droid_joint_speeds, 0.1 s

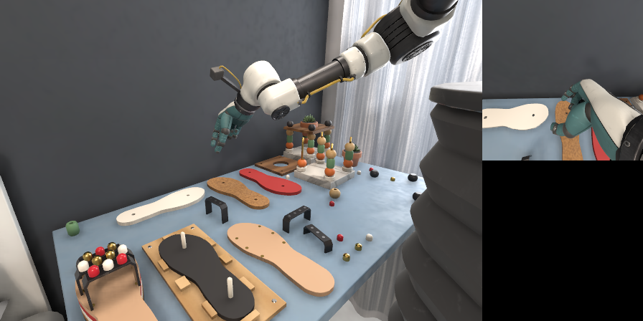R joints -27 64 100 13 -47 118, 399 -567 153, 43 15 -89, 30 -95 -2, 35, tips 15 12 125, 15 81 126, 6 44 74, -10 40 66, -21 39 59. Torso joints 439. Base. Camera 300 116 346, 4 -94 -33, -100 -3 -4

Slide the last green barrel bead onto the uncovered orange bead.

[0.00, 0.00, 0.00, 0.00, 0.00, 0.00, 0.63, 0.000, 0.000, 0.000, 0.000, 0.000, 0.000, 0.000, 0.000, 0.000, 0.000, 0.000, 0.000, 0.000, 0.000, 0.000, 0.000, 0.000, 0.000, 0.61]
